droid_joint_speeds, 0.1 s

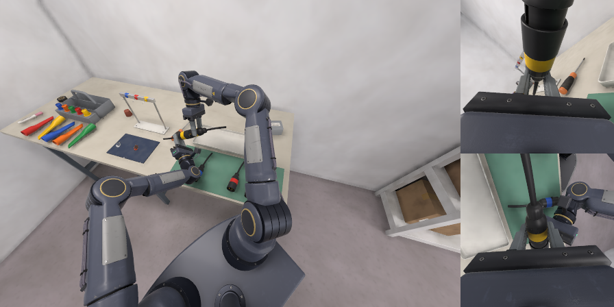R joints 20 51 35 54 149 -101 161, 545 -260 1010, -31 21 -93, -44 83 34, 36. L joints -15 91 30 76 -5 -80 -103, 631 -185 949, 95 -25 18, 0 -60 -80, 24. Torso joints 525. Camera 33 -49 1531, 47 -38 -79, -63 -78 0

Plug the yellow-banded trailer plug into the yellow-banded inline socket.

[-0.05, 0.07, -0.01, -0.08, -0.02, 0.00, 0.02, 0.76, -0.03, 0.01, 0.01, -0.01, 0.02, -0.01, -0.02, 1.00, 0.000]
